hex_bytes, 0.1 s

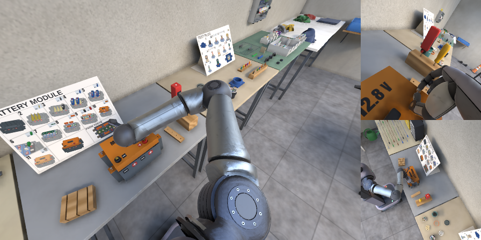R -148 504 381, -23 93 30, 68 -7 73, 3, tips 15 28 90, 16 49 92, 6 37 54, -8 35 49. Base. Head -48 49. Camera 644, 0 75 66, 100 0 0

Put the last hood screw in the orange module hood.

800800800800800800FFF800800800800800800800800800800800800800800800800800
